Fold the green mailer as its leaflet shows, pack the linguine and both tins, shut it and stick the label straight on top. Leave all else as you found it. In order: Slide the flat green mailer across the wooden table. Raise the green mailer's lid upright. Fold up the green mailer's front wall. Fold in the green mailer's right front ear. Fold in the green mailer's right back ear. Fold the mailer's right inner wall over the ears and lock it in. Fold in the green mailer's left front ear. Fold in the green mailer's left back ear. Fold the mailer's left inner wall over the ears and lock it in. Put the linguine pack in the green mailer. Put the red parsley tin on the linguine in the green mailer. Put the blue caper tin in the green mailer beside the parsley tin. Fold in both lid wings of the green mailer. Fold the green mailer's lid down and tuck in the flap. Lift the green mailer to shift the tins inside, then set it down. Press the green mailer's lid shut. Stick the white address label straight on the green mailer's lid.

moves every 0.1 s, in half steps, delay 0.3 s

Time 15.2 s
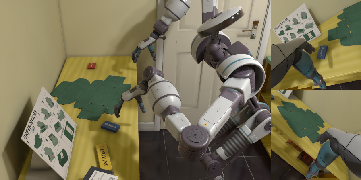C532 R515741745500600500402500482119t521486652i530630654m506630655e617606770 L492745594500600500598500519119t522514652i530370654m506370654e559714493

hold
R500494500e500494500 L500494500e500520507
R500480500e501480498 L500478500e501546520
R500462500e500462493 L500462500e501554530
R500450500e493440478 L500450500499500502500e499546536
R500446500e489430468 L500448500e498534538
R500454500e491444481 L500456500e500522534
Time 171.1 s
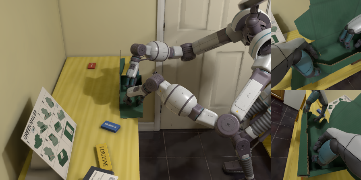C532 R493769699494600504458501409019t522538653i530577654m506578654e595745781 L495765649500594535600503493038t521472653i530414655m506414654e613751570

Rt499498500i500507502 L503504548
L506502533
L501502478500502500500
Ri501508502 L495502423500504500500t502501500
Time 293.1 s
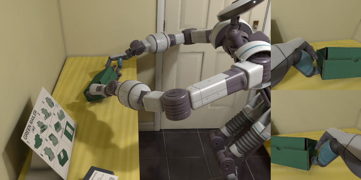C532 R457754720470578445406484529015t521533653i523583655m509554593e601720797 L441754653492577563599516493030t521467653i530417654m506417655e544691530

Rt514499501
hold
R499498492497504498500 L502500511501498498500
R494494491497506493500 L499496512499494494500t513504501
R491492491497506490500 L497492515498494489500
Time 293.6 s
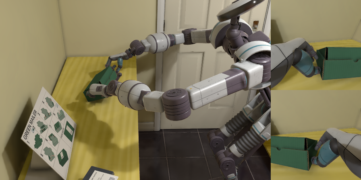C532 R457754720470578445406484529016t521532653i523583655m509554593e601720797 L441754652492577563599516493030t521467653i530417654m506417655e544691530

R489492492496504488500 L494490515499496487500
R486490492495504487500t513499500e473494490 L491488516499498487500
R486490492495504487500e473494490 L491490516498498486500
R486488492495502487500e474500489 L491490516498498486500e483460535
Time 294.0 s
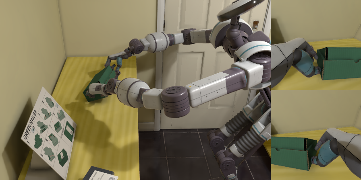C532 R456753720474579445405490531015t521533654i523583655m509554593e598719796 L440753653495579562599510496030t521467653i530417654m506417655e542687533

R487492491495502487500 L491490516498498486500
R489492492495502489500 L492490514499498487500
R491496491496502492500 L497494515500498490500
R494496488496502495500 L498496513
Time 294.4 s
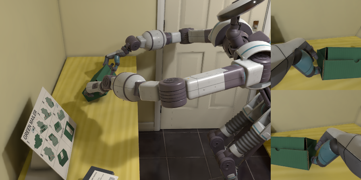C532 R454751721481580443405500532015t522534653i523583655m509554593e593718794 L438751653502580560600500496030t521467653i530417654m506417655e539678538

R496496488
R498500489497502500500 L504500512t512503502
R501502488498502503500t512497500 L508502513503498502500
R505504486500500507500 L513506509503496507500
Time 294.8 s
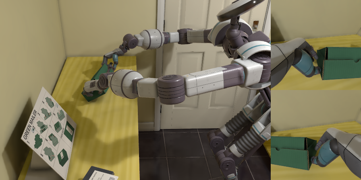C532 R453750721485580443405505532015t522534653i523583655m509554593e591718793 L437750653506581559600496496030t522467653i530417654m506417655e539678540

R509506484499500512500 L518508505503494510500e508498486
R512510484501498516500 L523510506505494513500t512504500e511512478
R513512485502498518500t511498501 L530512506507496517500e517546465
R514518483502498521500 L535518505508494520500t511505500e526582457
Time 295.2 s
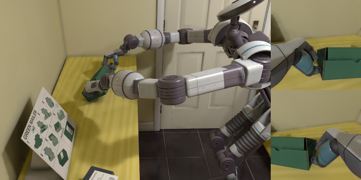C532 R454751721482580443405500531016t522532653i523583655m509554593e593718794 L439751653501581559600500497030t521467654i530417654m506417655e540678538

R513516482501496523500t511499501 L532516503507494522500
R514518483500496524500 L531518505507494525500
R514520483500496524500 L533522506508494523500
R513520485500496524500t511500501 L533522506508492523500t510504501
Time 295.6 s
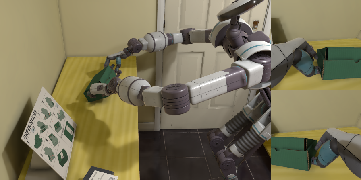C532 R456754720472579445405485527017t521532653i523583655m509554593e599719796 L444754651488578561599515500030t521467653i530417654m506417655e545689529

R513518485501496523500 L529518508508492523500
R513520485499496522500 L527520507507494522500e540598492
R510520485498496520500 L526518508507494522500e538588498
R508518486499496519500t511500500 L523518509506494519500e538584502
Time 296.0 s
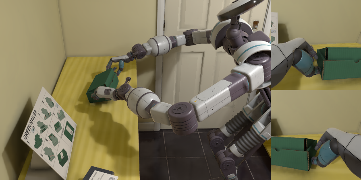C532 R459758719462575446408469522016t521532653i523583655m509554593e605723797 L449758650473573563595531505030t521467653i530417654m506417655e553711523

R505514489498498516500 L520516509506496516500e533574506
R504514488497498515500t511501500 L516514509505496513500
R504512488496498512500 L513510509505496511500t510503501
R504508488497500508500 L510508510504498508500
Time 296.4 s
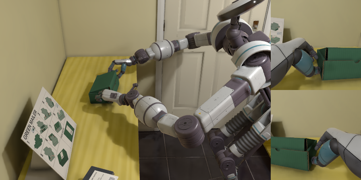C532 R460761718454570445412456518016t520532653i523583655m509554593e610730795 L452761649461568563590544508031t521468653i530417654m506417655e561726522

R502504490497500505500 L508506510505498506500
R500502490497500505500 L508504510t510503501
L505502511
R500502490 L502502511
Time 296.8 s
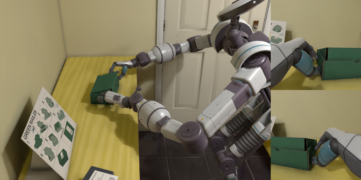C532 R461763718451567445414451517015t520533653i523583655m509554593e612734794 L454763648456564563587549510030t521467653i530417654m506417655e565733522

Lt509504501
hold
Rt505502500i500498500 L503502510t504499501i500502500m500503500
R501500496t502505500i500496500 L502502504t502496500i500504500m500505500
R500498503t501505500 L500500497t501496500i500504500
R501496513i501496500 L499498487i500501500m500501500
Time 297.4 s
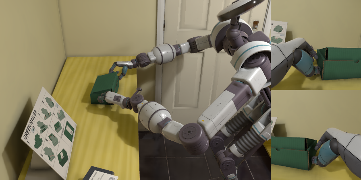C532 R461763718450567445415450517015t520533653i523583655m509554593e613735793 L454763648456564563586550511030t521467653i530417654m506417655e565734522

R501488523500500497500t501504500i501496500 L499492470t501493498i500503499m500502499
R501466533503498492500t500504500i500496500 L507476439t501488497i500506498m500503498e522470452
R497444535505496486500t500504500i500496500 L513458419t500501500i500499500m500501500e530454433
R497442522507494483500t500504500i500496500e471380538 L521454422m500499501e533454433
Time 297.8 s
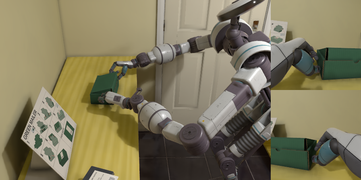C532 R461763719450566444415450517008t521538653i524579655m509554593e613733795 L454763647456563564586549511022t521463653i530420654m506421655e567734520

R496452512508494481500t500504500i501496500e474410523 L525462437t500502501i500499501m500500501e532462444
R495460504508494481500t500504500i501496500e475438512 L526466442t501494498i500504499m500502499e532464447
R491456499511490481500t500504500i501496500e470456504 L528460432t501492498i500506499m500503499e543456440
R489454488514484480500t500504500i500496500e463480493 L536454418497500500500t500504501i500500501m500499500e553450432
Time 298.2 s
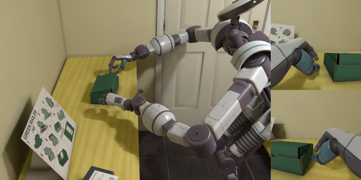C532 R461753724458573445410458513001t521543653i524574655m509554593e608711802 L458755632455563564586549512020t521461653i530420654m506422654e573725507

R490454473514480483500t500504500i500496500 L538458404495498504500t499507502e561448431
R491466464515476486500t500504500i500496500 L535474398492496504500t499507502
R488474462517476490500t500502499i500498499 L529482396489494505500
R486484461517474493500t501511496i502488496m500500497 L525492395488494504500
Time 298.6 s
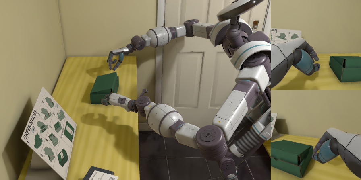C532 R459744724474582449405470502000t522547653i525569655m509554593e601705801 L464746616454563563586550512014t522458652i530424654m506424654e584715493

R488488458517474493500t502522492i504478491m500499496 L525498395487494505500e569462454
R488488458516474494500t502516495i503484495 L524498392487492505500
R488488455516474494500t501508498i501492498m500500496 L526498394485492507500
R488490455516474494500t500501499i500499499m500500496 L528500395485492507500
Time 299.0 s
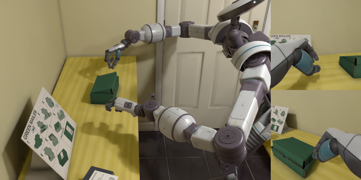C532 R458740716488589456404478481000t522550652i525566654m509554592e589708796 L471743593449566555583554511020t521462653i530422655m506422654e600708482

R488490455516474494500i500499499m500500496 L525500395485492507500e571468469
R488492455516474494500m500500496 L523500394487492505500e568464472
R489498453515474496500t500502499m500501498 L525498395487492505500e569464475
R489504453517474497500 L526498394487492505500
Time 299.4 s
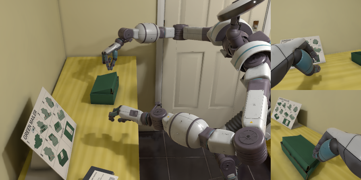C532 R456737707500594466409485461000t521550653i525566655m509554587e577709788 L476743570443569544580560510020t521462653i530422655m506422654e615702474

R490514451518474498500 L526500394484492506500
R489520450517476500500m500500501 L525500395485492507500
R489524456514478500500 L525500395485492507500
R494524464512482501500m500500501 L525500395487492505500
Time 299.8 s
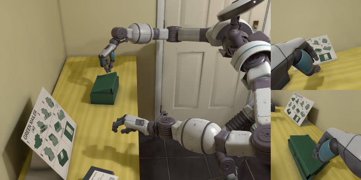C532 R454738696509598480420495440000t521550652i525567655m509554584e565710779 L482743544437571532576564508020t521462653i530422655m506422654e630695469

R499522480506490502500 L525498395487492505500
R505520493 L525498395485492507500
R507520500 L526498394485492507500
R507520500500500500500e505500506 L525500395485492507500
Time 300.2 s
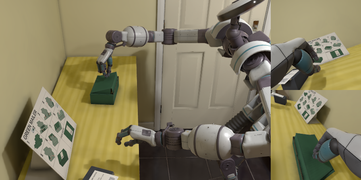C532 R452743689510599489428500430000t521550652i525567655m509554585e559711772 L486743524433571523573568506020t521462653i530422655m506422654e642688467

R507522500 L523500398487490505500
R506522499 L521502405487492505500
R504520501 L519500413488494506500
R503518500 L519500425489494505500
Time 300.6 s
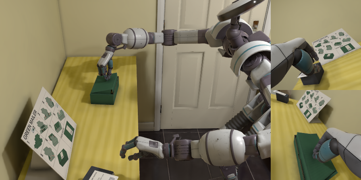C532 R454747689510599489428500430000t521550652i525567655m509554585e560712773 L492742501428569511569572502020t521462653i530422655m506422654e650680467

L511502456
R500504500 L504500483
Rt501506498i501493498m500500501
Rt501508497i501491497m500500498
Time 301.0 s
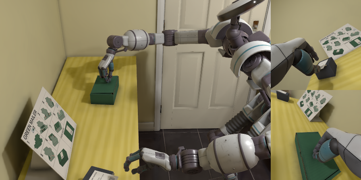C532 R455751689510599489428500430000t521550652i525567655m509554585e561713773 L496742483425567502567575500020t521462653i530422655m506422654e654676467

R500502500t501510497i502489497m500500496
R500506500t501503499i501498499
R499510502t501501500i501499500m500501497
R499512502t500501500i500500499m500501500
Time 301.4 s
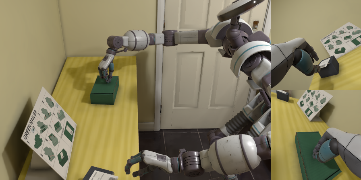C532 R455751689510599489428500430000t521550652i525565655m509554584e561713773 L496742483426567502567574500020t521462653i530422655m506422654e654676467

R499510502t501506498i501494498m500500503
R499508502t502518493i503483493
R499502502t504528488i505472487m500500501
R499478502t504528488i504472487m500501497
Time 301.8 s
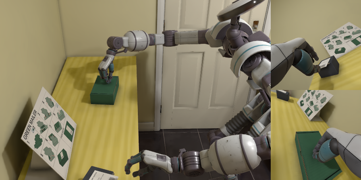C532 R455752689510599489428500430000t521550652i526566655m509555581e561714773 L496742483426567502567574500020t521462653i530422655m506422654e654676467

R497454505502498501500m500500496
R491446520503496502500m500500497 L500500500
R484460537505496503500m500500498
R479476551505496506500t506527488i506472486
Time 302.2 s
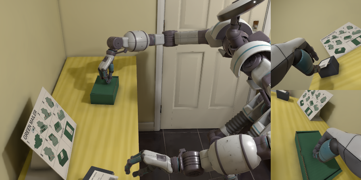C532 R454750689510599489429500430000t519552652i525565654m509555582e561712773 L496742483426567502567574500020t521462653i530422655m506422654e654676467

R475484556507494507500m500501499
R474488558507494507500t505520492i505479491m500501497e501482508
R475488556507494507500t503513495i503486494
R478488553507494507500t503506498i502494498m500501497
